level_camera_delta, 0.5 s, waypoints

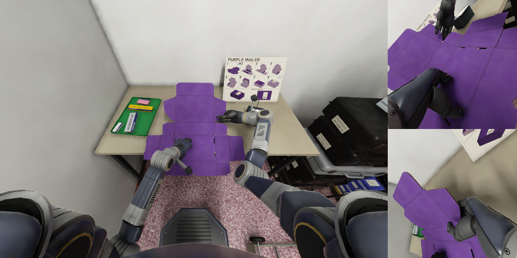R 138 537 510, -98 18 -7, 3 52 86, 21, tips 17 39 119, 21 74 125, 5 76 124, -12 78 121, -28 80 109. L -47 643 339, -1 97 23, -55 18 -81, 78, tips 14 -4 125, 21 -96 127, 4 -98 124, -12 -97 121, -28 -98 106. Base. Head 0 52. Camera 1459, 0 79 62, 100 0 0

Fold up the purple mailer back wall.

R497502456535490482479t501510497i499483497m500488499r500490500l500490500 L496514498477499502498t501500500i501498499m500503501r500500500l500500499 E500500
